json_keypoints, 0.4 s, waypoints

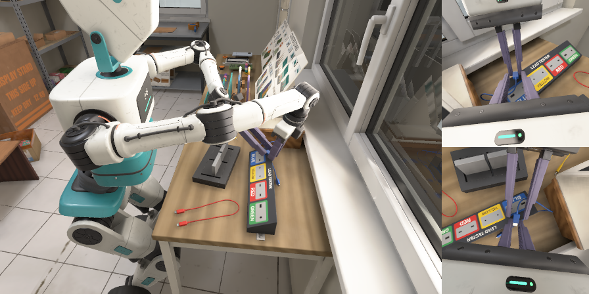R 564 -43 76, -19 17 -97, 67 75 0, 16. L 539 -19 84, 63 -57 -53, -67 -75 1, 33. Base. Camera 337 -744 657, 4 79 -61, 100 -6 0
{"right": {"points": [587.5, -63.0, 192.0, 552.1, -55.9, 76.2, 576.0, -29.2, 76.1]}, "left": {"points": [463.9, 48.8, 147.7, 521.8, -39.1, 84.4, 557.0, 0.2, 83.9]}, "base": [0.0, 0.0, 0.000]}

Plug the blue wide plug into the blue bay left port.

{"right": {"points": [587.0, -63.0, 192.4, 557.0, -49.8, 76.6, 570.6, -34.8, 76.5]}, "left": {"points": [466.5, 45.9, 141.8, 524.0, -42.1, 78.2, 559.3, -2.8, 77.6]}}
